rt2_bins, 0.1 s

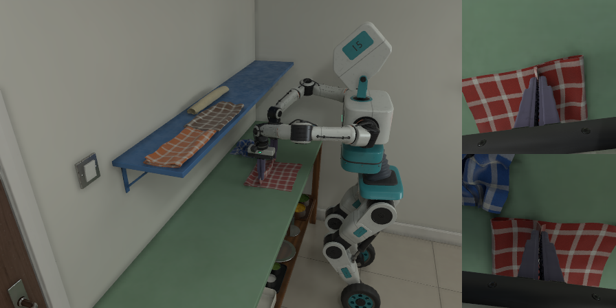R 496 -56 49, 1 0 -100, -99 11 -1, 3. L 520 191 49, 1 1 -100, 99 -11 1, 3. Base. Camera 207 1810 999, 25 -86 -44, -96 -26 -4

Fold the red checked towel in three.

0 128 128 124 128 128 128 243 128 128 124 128 128 128 245 128 128 128
